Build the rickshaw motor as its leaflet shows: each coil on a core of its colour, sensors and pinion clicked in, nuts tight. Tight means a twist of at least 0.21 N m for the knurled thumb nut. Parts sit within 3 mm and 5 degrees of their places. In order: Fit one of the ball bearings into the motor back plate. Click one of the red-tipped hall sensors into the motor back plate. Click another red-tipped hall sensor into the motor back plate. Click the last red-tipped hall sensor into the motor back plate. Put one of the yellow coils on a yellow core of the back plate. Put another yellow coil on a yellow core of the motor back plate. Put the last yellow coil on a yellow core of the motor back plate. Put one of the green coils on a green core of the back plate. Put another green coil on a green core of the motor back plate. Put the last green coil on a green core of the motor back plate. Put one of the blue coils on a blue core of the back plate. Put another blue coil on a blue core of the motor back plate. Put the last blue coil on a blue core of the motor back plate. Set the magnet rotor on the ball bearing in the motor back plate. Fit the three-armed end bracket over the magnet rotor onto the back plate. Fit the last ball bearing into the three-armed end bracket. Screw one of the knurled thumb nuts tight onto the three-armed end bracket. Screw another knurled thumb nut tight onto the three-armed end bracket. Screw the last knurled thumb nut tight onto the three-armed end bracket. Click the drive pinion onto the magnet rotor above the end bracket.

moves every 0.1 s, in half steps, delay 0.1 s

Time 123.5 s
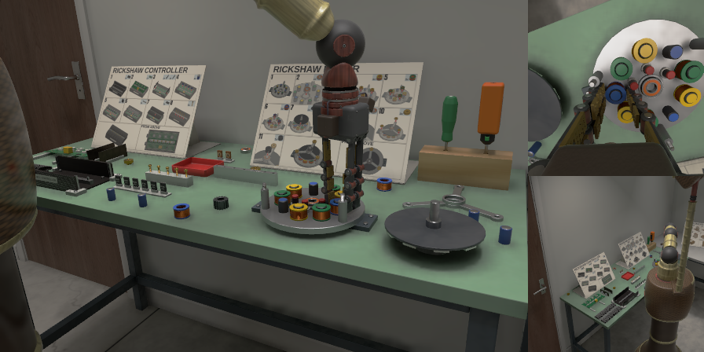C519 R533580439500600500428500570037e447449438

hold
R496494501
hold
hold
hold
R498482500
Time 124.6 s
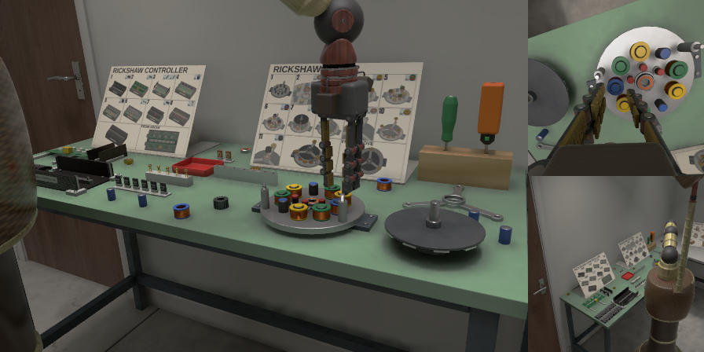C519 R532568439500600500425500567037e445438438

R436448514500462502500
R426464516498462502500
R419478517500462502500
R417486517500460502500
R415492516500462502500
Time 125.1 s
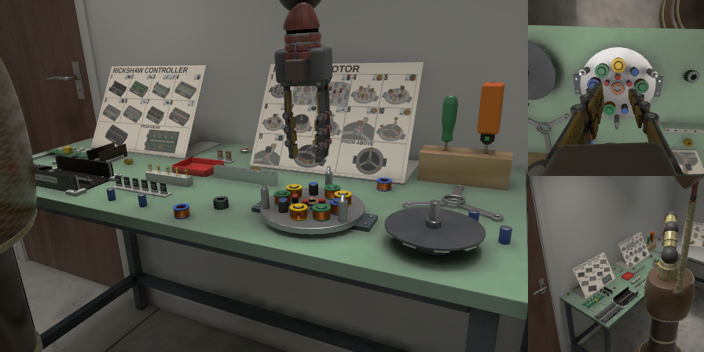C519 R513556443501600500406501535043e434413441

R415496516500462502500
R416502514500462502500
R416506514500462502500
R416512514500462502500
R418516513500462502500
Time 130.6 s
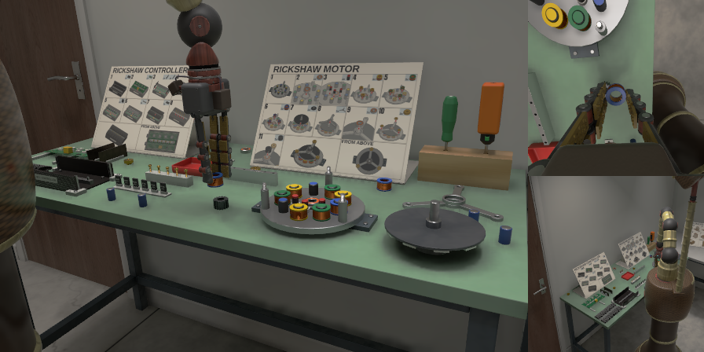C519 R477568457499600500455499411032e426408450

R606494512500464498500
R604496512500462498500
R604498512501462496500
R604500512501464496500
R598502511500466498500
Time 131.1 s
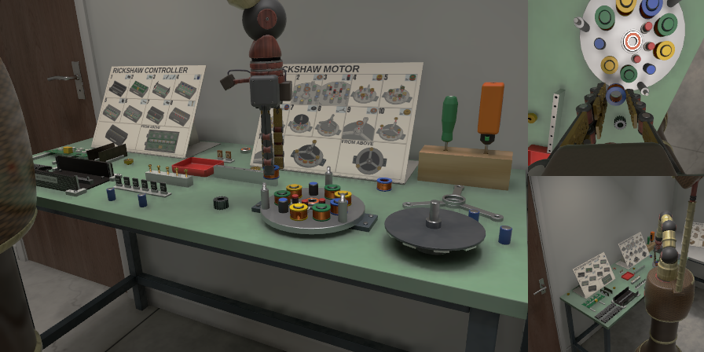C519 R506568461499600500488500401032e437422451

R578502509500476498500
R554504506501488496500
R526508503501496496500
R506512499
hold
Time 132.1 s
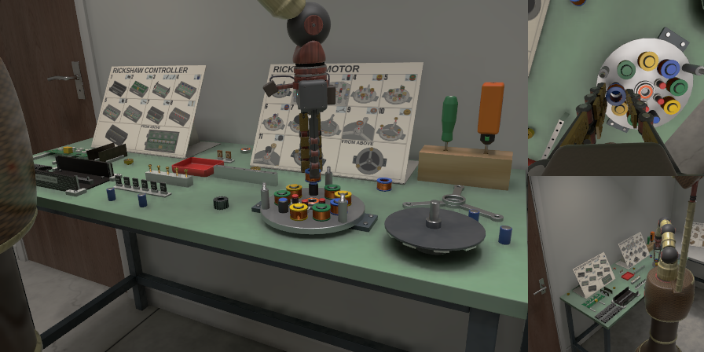C519 R522572463500600500504500400032e442434452

R498502500
R498506500
R498510500
R498514500
R498518500
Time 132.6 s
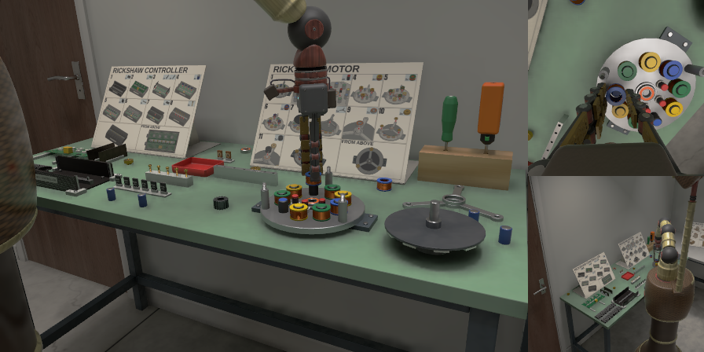C519 R522574463500600500503500400032e442436452

R498520498
R498518498
R496512499
R496506499
hold
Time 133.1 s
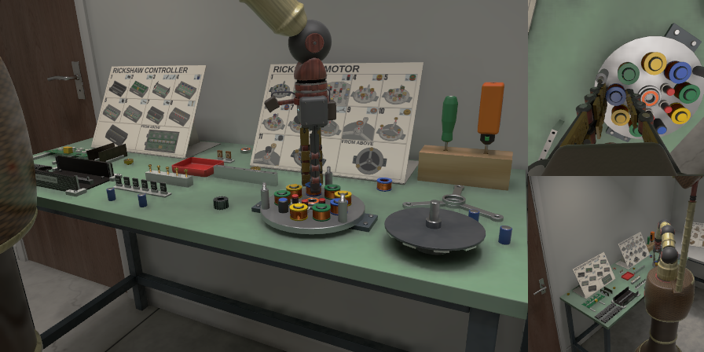C519 R522580463500600500503500400032e443440452

hold
R498502500500498502510
R498502500500498500505
R496502499500500500500
hold
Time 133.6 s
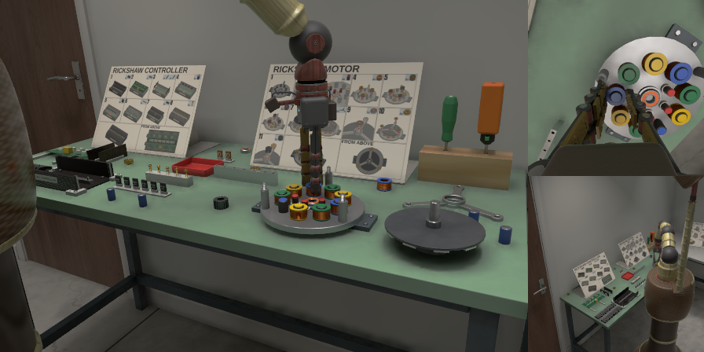C519 R522580463500600500504500400032e443440452

hold
R498496500
hold
hold
hold
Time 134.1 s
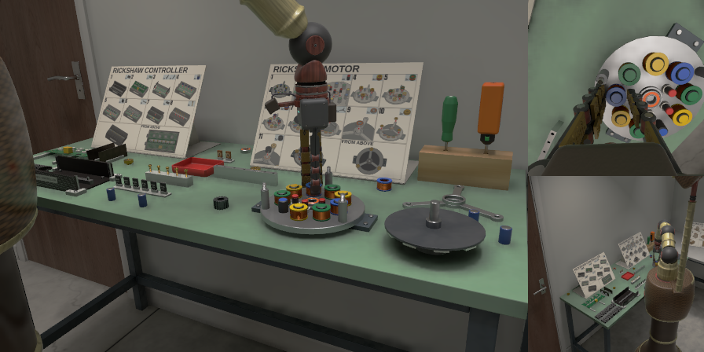C519 R522580463500600500504500400037e443441452

hold
R498486498
R498472498
R498450500
R496436499
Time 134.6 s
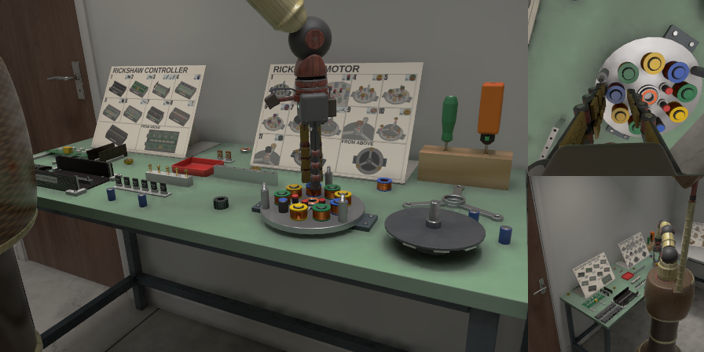C519 R522577463500600500504500400037e443438452

R498438500
R498452498
R498462498
R498462498
R496472499
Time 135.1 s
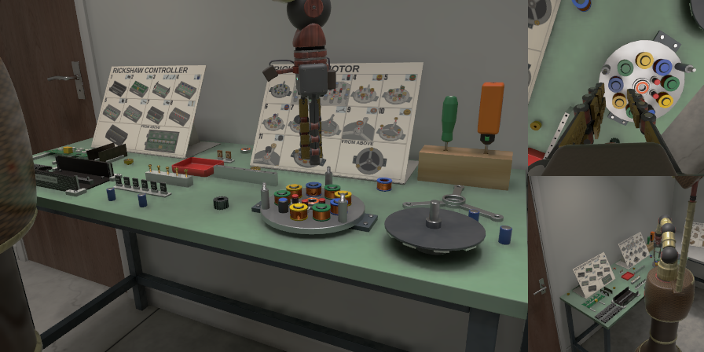C519 R522563463500600500504500400037e440427452

R498482500
hold
hold
hold
B499499500
B498497500
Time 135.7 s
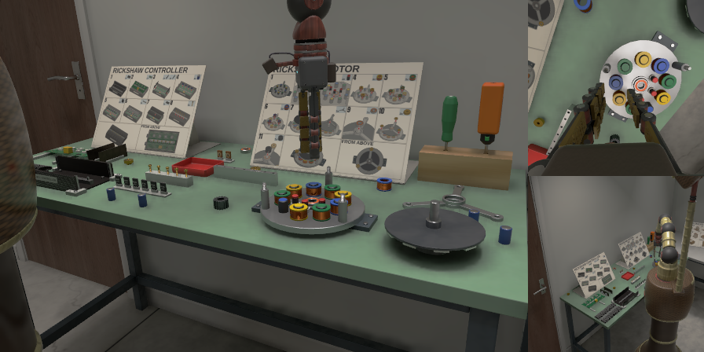C519 R522561463500600500504500400037e440426451

B496494500
B493490500
B490487500
B487484500
B485481500
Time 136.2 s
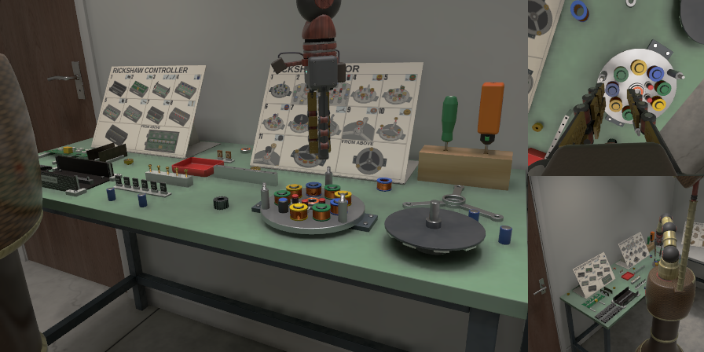C519 R527561460500600500504500400037e444426449

B484478500
B482475500
B480473500
B478472500
B477470499
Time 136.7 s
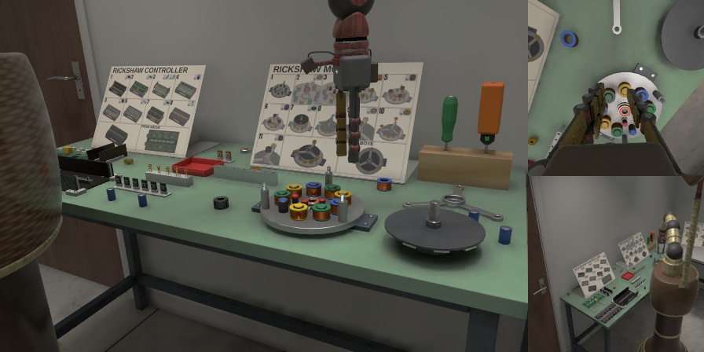C519 R543561451500600500504500400037e461426440

B477469499
B476468500
B476468500
B476468500
B476468500
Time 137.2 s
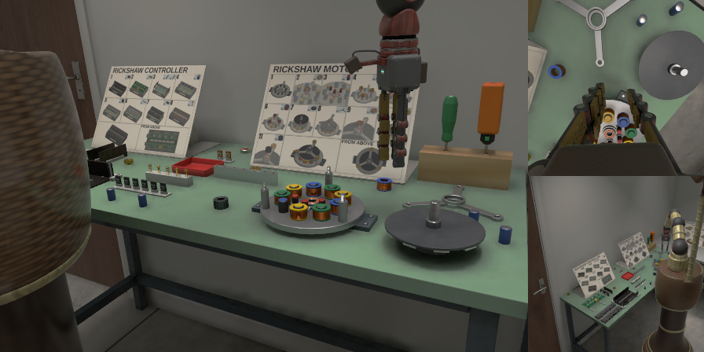C519 R562561440500600500504500400037e480426429

B477469500
B478470500
B478471500
B480473500
B482476500
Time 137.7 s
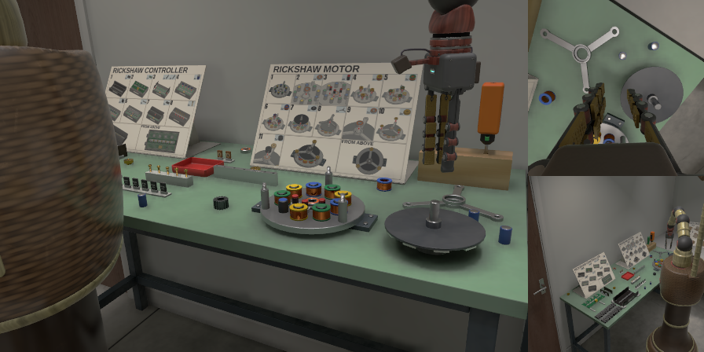C519 R580561431500600500504500400037e497425420

B483478500
B485480500
B488483500
B490487500
B493490500
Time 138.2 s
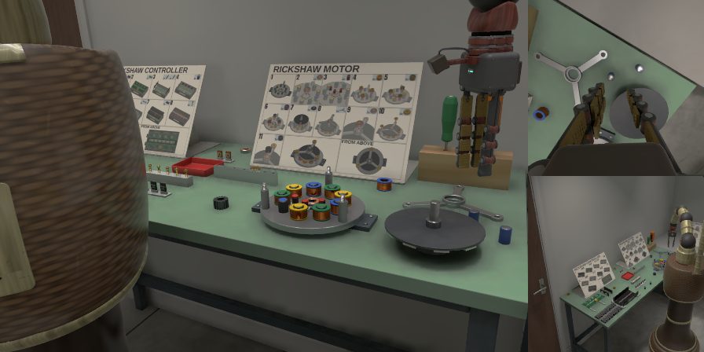C519 R591561425500600500504500400037e508425413

B495493500
hold
hold
hold
hold
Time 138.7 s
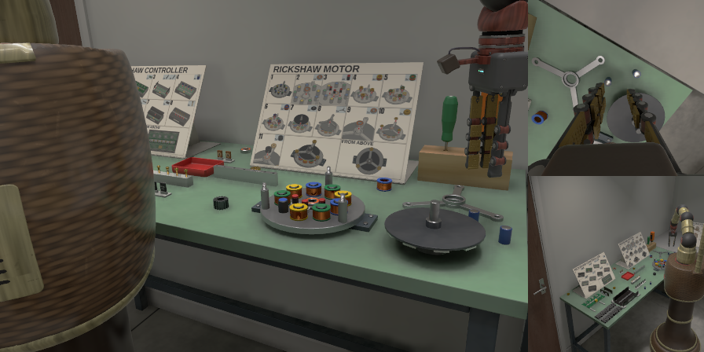C519 R592561424500600500504500400037e510425412

hold
R492498511500496500506
R485498524500490500500
R476496540500478500500
R468496551500468500500
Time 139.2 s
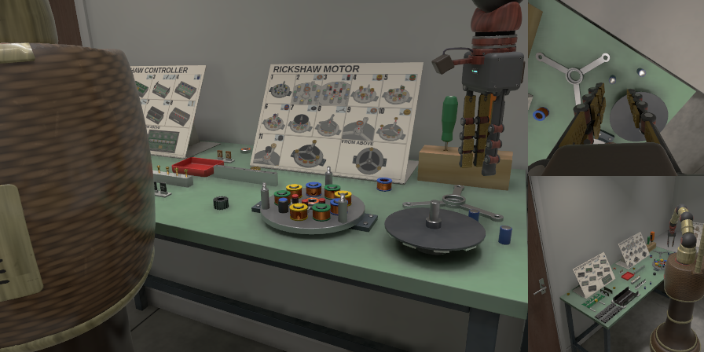C519 R590561429500600500513500401037e509424415

R467498557500464500500
R467500557500464500500
R469498555500462500500
R469498555500462500500
R467502555500464500500
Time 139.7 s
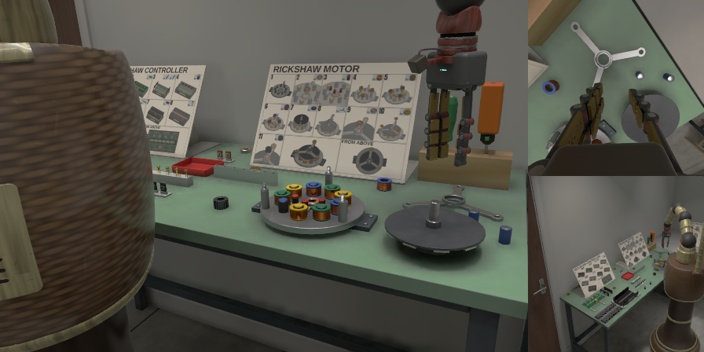C519 R582561445500600500546500411043e505421425

R467502553500464500500
R469500553502464500500
R469502555502464500500
R467508553500464500500
R467512553500464500500
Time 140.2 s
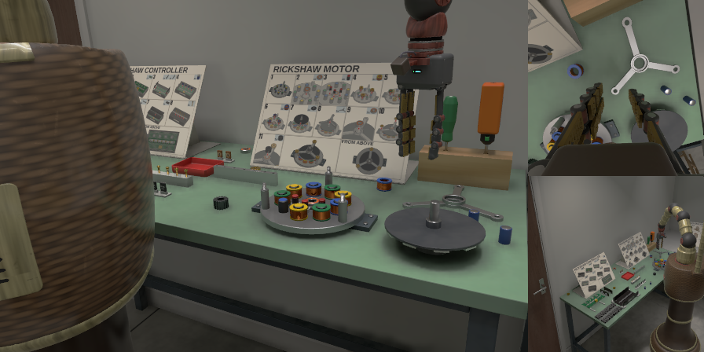C519 R574563459500600500571500429043e502420432

R468516551500464500500
R470520549500462500500
R472524550502462500500
R475530546502464500500
R476538538500464500500
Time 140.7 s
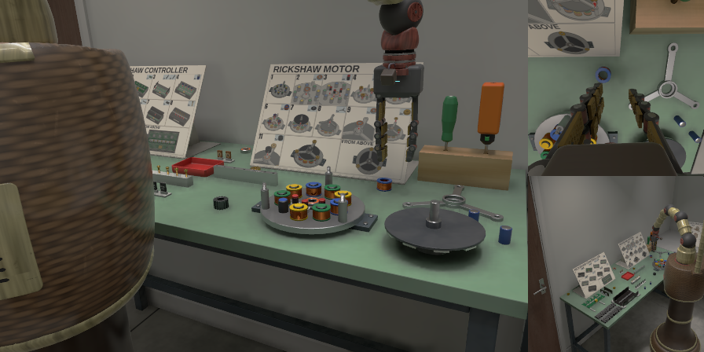C519 R566570474500600500592500461043e499425442

R480544531500466500500
R488538520502474500500
R493530507502486500500
R496514499502494498500
hold
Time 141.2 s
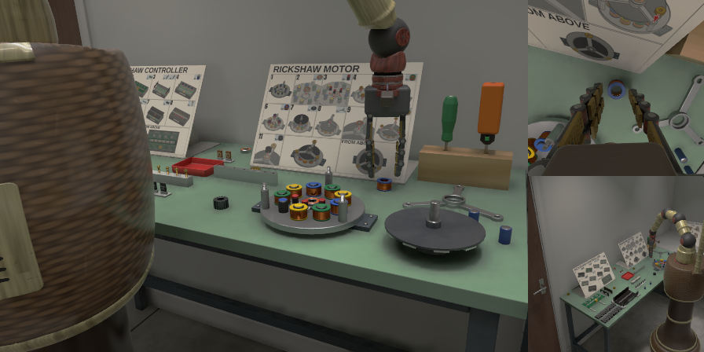C519 R564580479500600500598500480043e500433446

hold
hold
R501500496
R501506494
R499516494
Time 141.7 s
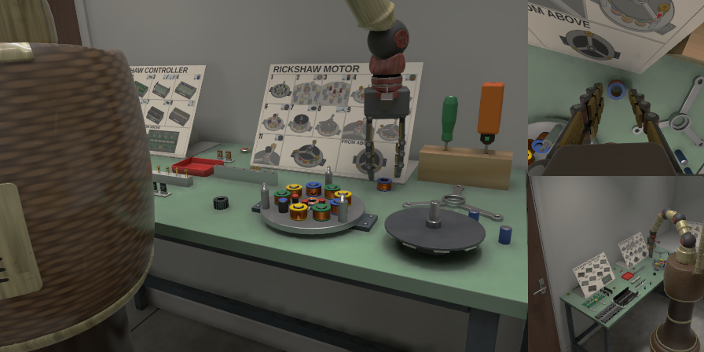C519 R564581479500600500598500480043e500433446

R499522496
R497516495
R498502498
R498496498500500500500
R498494498500500500484
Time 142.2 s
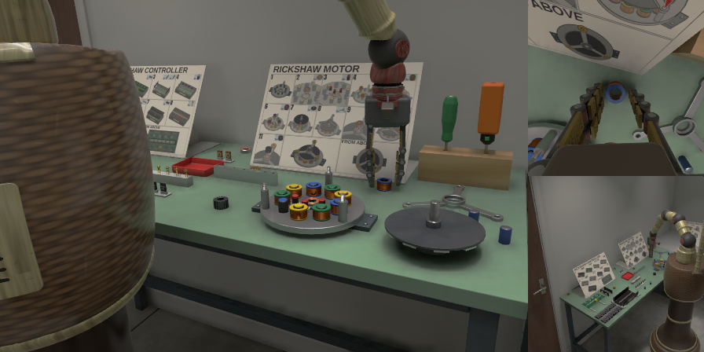C519 R564585478500600500598500480043e501436446

hold
R498496498
hold
hold
hold
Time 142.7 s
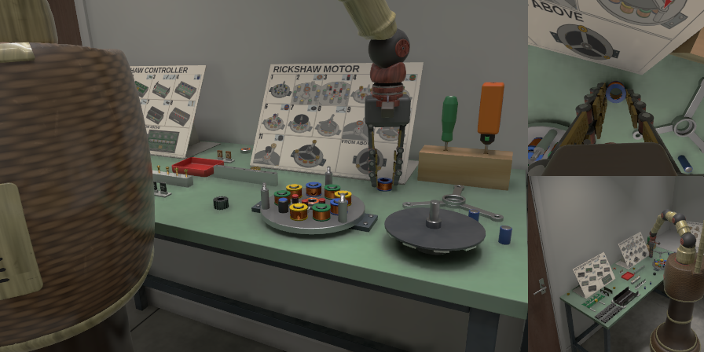C519 R564585478500600500598500480032e501436446

hold
R498496498500500500492
hold
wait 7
R496496497
hold
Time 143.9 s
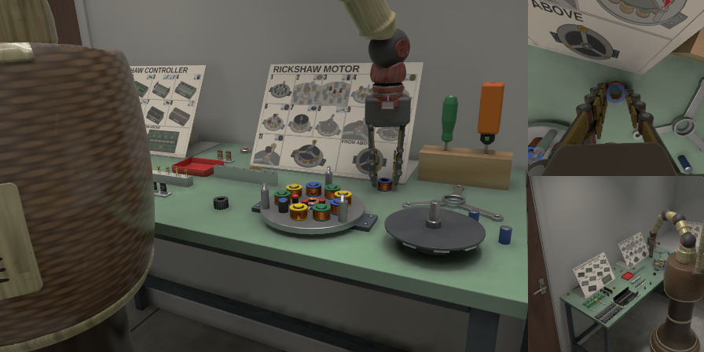C519 R564585478500600500598500480032e501436446

hold
hold
R498482498
R495466495
R481444484500496500500
R461432470500492500500
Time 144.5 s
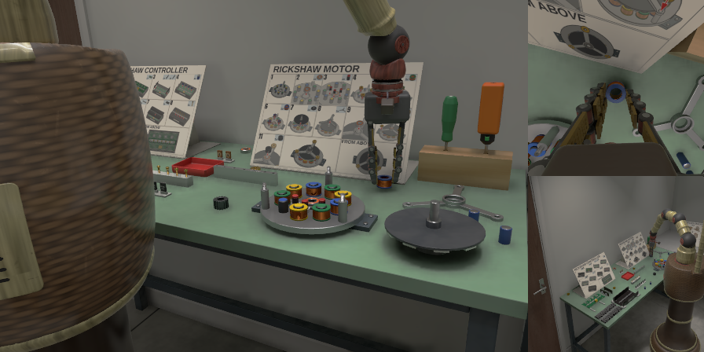C519 R563581478500600500598500481032e499430445

R443432458500486500500
R429444447500478502500
R421454444500474502500
R419460444498474502500
R415470443498472502500
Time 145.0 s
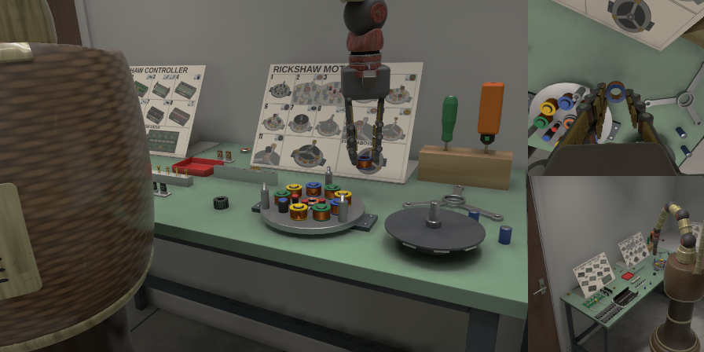C519 R546566466501600501600499498032e489408438

R413480444500472502500
R411488444500474502500
R411494444498476502500
R409500442498480502500
R411504444500486502500
